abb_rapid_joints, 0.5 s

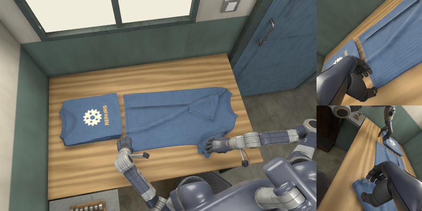R joints 47 69 -108 130 56 -50 10, 273 -1 91, 1 7 -100, 21 98 7, 36, tips 15 21 125, 21 72 126, 4 72 125, -13 72 122, -28 74 110. L joints 98 28 -56 107 46 -89 -28, 375 442 67, -1 0 -100, -100 3 1, 36, tips 15 -21 124, 21 -72 125, 4 -72 125, -12 -73 121, -28 -75 109. Torso joints 520. Base. Camera 83 357 1314, 38 -8 -92, -18 -98 2
T_ROB_R: MoveAbsJ [47.3,68.6,-107.8,130.0,56.2,-50.3,10.3], vmax, fine, tool0;
T_ROB_R: g_MoveTo 36.0;
T_ROB_R: Set_thumb [14.6,21.4,124.6];
T_ROB_R: Set_index [21.1,72.3,125.7];
T_ROB_R: Set_middle [4.3,72.5,125.1];
T_ROB_R: Set_ring [-12.8,72.5,122.0];
T_ROB_R: Set_little [-27.6,74.4,109.5];
T_ROB_L: MoveAbsJ [98.5,27.6,-55.8,106.6,45.8,-88.5,-28.5], vmax, fine, tool0;
T_ROB_L: g_MoveTo 35.8;
T_ROB_L: Set_thumb [15.1,-21.4,124.3];
T_ROB_L: Set_index [20.8,-72.4,125.3];
T_ROB_L: Set_middle [4.0,-71.9,125.4];
T_ROB_L: Set_ring [-12.4,-73.0,121.4];
T_ROB_L: Set_little [-27.6,-74.9,109.3];
Set_torso [519.5];
Set_base [0.0,0.0,0.0];

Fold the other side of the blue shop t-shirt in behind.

T_ROB_R: MoveAbsJ [43.5,58.8,-112.8,129.7,35.8,-60.1,27.4], vmax, fine, tool0;
T_ROB_R: Set_thumb [14.7,21.9,124.7];
T_ROB_R: Set_middle [4.3,72.0,125.3];
T_ROB_R: Set_ring [-12.7,71.8,121.9];
T_ROB_R: Set_little [-27.6,74.1,109.5];
T_ROB_L: MoveAbsJ [96.2,22.7,-51.9,104.4,43.3,-87.9,-35.7], vmax, fine, tool0;
T_ROB_L: g_MoveTo 35.5;
T_ROB_L: Set_thumb [15.2,-21.6,124.3];
T_ROB_L: Set_middle [3.9,-72.1,125.1];
T_ROB_L: Set_ring [-12.6,-73.3,121.3];
T_ROB_L: Set_little [-27.9,-75.1,108.8];
